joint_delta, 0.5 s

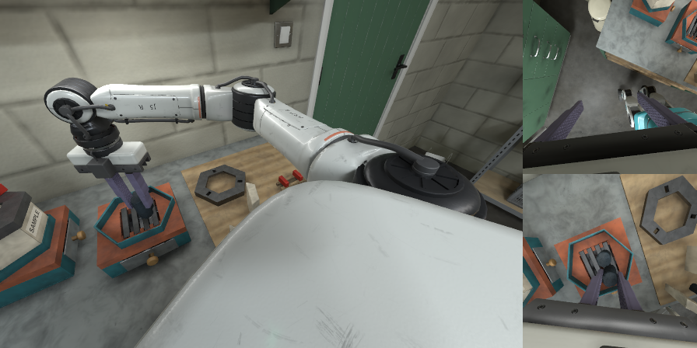R joints 87 37 -81 81 -94 97 104, 539 -222 964, 0 0 -100, -87 -49 0, 32. L joints -7 136 37 96 -40 104 -149, 348 310 1255, 0 0 -100, 0 -100 0, 128. Torso joints 374. Base. Head -62 41. Camera 110 -74 1351, 35 -66 -66, -88 -47 0

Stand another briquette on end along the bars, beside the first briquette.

R496502499502497495499494
